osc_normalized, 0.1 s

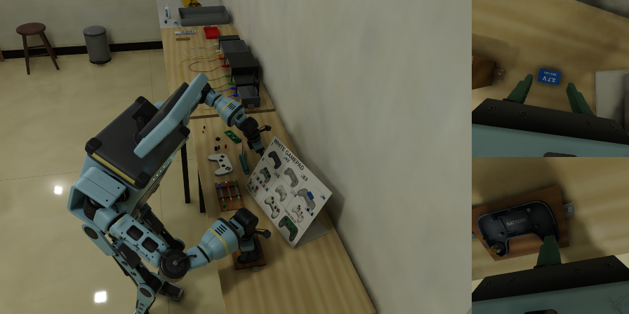R 523 -38 46, 0 -1 -100, 55 -84 0, 0. L 388 579 53, 33 21 -92, 56 -83 1, 68. Base. Camera 834 -958 1364, -28 72 -64, 93 38 2

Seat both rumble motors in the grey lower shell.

[0.000, 0.000, 0.000, 0.000, 0.000, 0.000, 1.00, 0.000, 0.000, 0.000, 0.000, 0.000, 0.000, -0.23, 0.000, 0.000, 0.000]
